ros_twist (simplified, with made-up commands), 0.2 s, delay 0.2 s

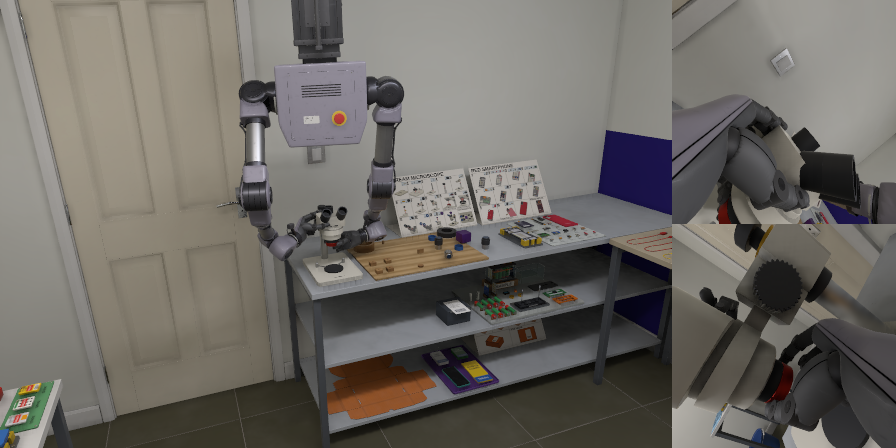R 184 -11 912, -85 52 1, 51 85 -14, 27, tips 14 18 124, 23 74 125, 5 45 63, -12 43 56, -28 40 51. L 170 22 1019, 27 -96 11, -94 -28 -18, 76, tips 15 -5 125, 25 -100 126, 5 -91 126, -12 -43 56, -28 -40 51. Base. Camera -1672 -3 1639, 94 -1 -33, -3 -100 -5

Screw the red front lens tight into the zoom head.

right_twist: {linear: {x: -0.002, y: 0.000, z: -0.001}, angular: {x: 0.01, y: 0.01, z: -0.06}}
right_gripper: {position: 0.028}
right_thumb: {thumb_x: 0.000, thumb_y: 0.000, thumb_z: 0.000}
right_index: {index_x: 0.000, index_y: 0.005, index_z: 0.002}
right_middle: {middle_x: 0.000, middle_y: 0.000, middle_z: 0.000}
right_ring: {ring_x: 0.000, ring_y: 0.000, ring_z: 0.000}
right_little: {little_x: 0.000, little_y: 0.000, little_z: 0.000}
left_twist: {linear: {x: 0.000, y: 0.000, z: 0.000}, angular: {x: 0.00, y: 0.00, z: 0.00}}
left_gripper: {position: 0.061}
left_thumb: {thumb_x: 0.000, thumb_y: 0.000, thumb_z: 0.000}
left_index: {index_x: 0.000, index_y: 0.000, index_z: 0.000}
left_middle: {middle_x: 0.000, middle_y: 0.000, middle_z: 0.000}
left_ring: {ring_x: 0.000, ring_y: 0.000, ring_z: 0.000}
left_little: {little_x: 0.000, little_y: 0.000, little_z: 0.000}
cmd_vel: {linear: {x: 0.000, y: 0.000}, angular: {z: 0.00}}
